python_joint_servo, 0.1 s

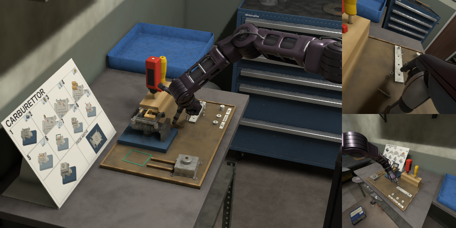R joints 99 117 -141 66 72 -75 165, -65 -662 955, -8 -28 -96, -96 29 0, 59, tips 13 -10 103, 13 87 104, 5 36 62, -8 33 54, -18 32 49. Torso joints 819. Base. Camera 1495 -35 2002, -78 -34 -53, -40 91 1
arm.servo_j([1.726, 2.038, -2.467, 1.157, 1.251, -1.315, 2.878])
arm.gripper.move(0.059)
arm.move_thumb(0.013, -0.010, 0.103)
arm.move_index(0.013, 0.087, 0.104)
arm.move_middle(0.005, 0.036, 0.062)
arm.move_ring(-0.008, 0.033, 0.054)
arm.move_little(-0.018, 0.032, 0.049)
torso.move(0.819)
base.move(0.000, 0.000, 0.000)

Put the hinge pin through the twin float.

arm.servo_j([1.763, 2.023, -2.496, 1.105, 1.279, -1.325, 2.857])
arm.gripper.move(0.042)
arm.move_thumb(0.013, 0.003, 0.099)
arm.move_index(0.012, 0.075, 0.098)
arm.move_middle(0.005, 0.036, 0.063)
arm.move_ring(-0.008, 0.033, 0.055)
arm.move_little(-0.017, 0.032, 0.049)
